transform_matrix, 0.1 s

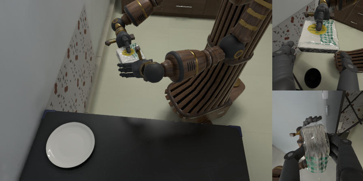R 534 0 895, 11 99 4, -4 5 -100, 27, tips 0 -22 144, 23 22 147, 0 23 146, -23 22 146. L 535 88 904, 0 -76 -64, -100 0 0, 126, tips 0 75 145, 23 -72 147, 0 -73 147, -23 -73 147. Camera 808 750 1713, -22 -53 -82, -93 37 1
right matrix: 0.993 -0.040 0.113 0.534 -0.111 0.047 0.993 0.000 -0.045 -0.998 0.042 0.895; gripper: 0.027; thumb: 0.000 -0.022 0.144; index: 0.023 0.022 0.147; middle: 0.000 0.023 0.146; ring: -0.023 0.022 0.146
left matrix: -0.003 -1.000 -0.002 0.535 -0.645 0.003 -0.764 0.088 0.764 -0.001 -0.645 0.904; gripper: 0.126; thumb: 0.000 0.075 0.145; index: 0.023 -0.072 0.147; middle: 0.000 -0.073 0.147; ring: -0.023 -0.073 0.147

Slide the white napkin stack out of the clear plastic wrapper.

right matrix: 0.993 -0.040 0.113 0.534 -0.111 0.048 0.993 0.000 -0.045 -0.998 0.043 0.895; gripper: 0.012; thumb: 0.000 -0.006 0.138; index: 0.023 0.012 0.144; middle: 0.000 0.014 0.144; ring: -0.023 0.013 0.144
left matrix: -0.003 -1.000 -0.001 0.535 -0.645 0.003 -0.764 0.085 0.764 -0.002 -0.645 0.903; gripper: 0.120; thumb: 0.000 0.066 0.145; index: 0.023 -0.063 0.147; middle: 0.000 -0.066 0.147; ring: -0.023 -0.065 0.147
